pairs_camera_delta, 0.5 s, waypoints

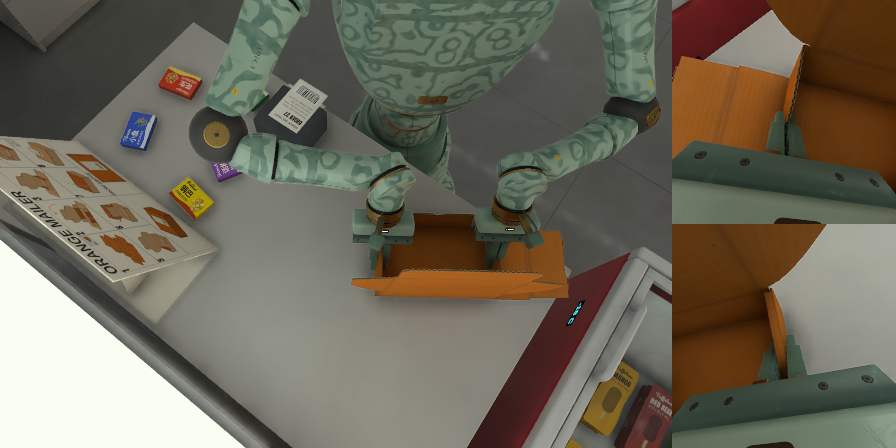R 85 77 952, -3 75 66, -100 -3 0, 9. L 319 75 967, -3 76 65, -100 -3 -1, 2. Base. Camera 970, 1 -32 -95

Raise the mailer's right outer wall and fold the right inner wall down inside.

R: position x=-6 y=+1 z=+4 rotation rx=+0.2 ry=-3.3 rz=+1.7 grip=+10 | L: position x=-1 y=+1 z=+1 rotation rx=+0.6 ry=-0.6 rz=+0.4 grip=-2
